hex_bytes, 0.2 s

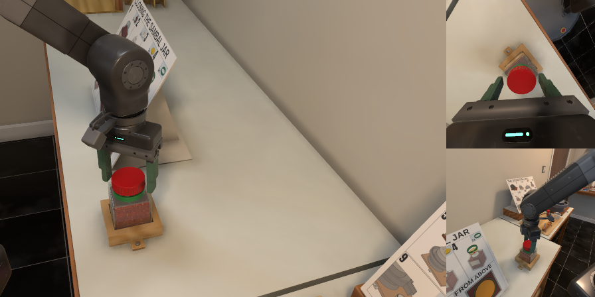R -129 514 588, 0 100 0, -96 0 27, 76. Base. Camera 628, 5 59 81, 100 -8 0

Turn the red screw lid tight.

7FF8047D38008008004EB800800800
